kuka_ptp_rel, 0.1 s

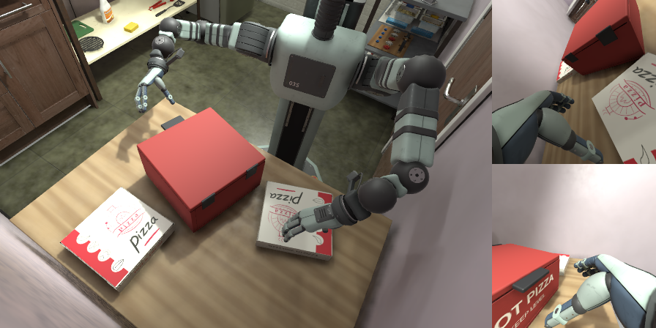R joints 128 129 79 131 52 -4 -45, 379 -405 151, 49 59 -64, 86 -45 24, 81, tips 13 -10 103, 18 89 104, 4 90 105, -10 90 102. L joints 132 4 -6 72 -46 -34 -38, 601 126 146, 5 0 -100, -41 91 -2, 81, tips 13 11 103, 18 -89 104, 3 -90 105, -11 -90 103. Torso joints 626. Base. Camera 939 41 800, -57 -14 -81, -35 93 8

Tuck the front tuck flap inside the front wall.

END
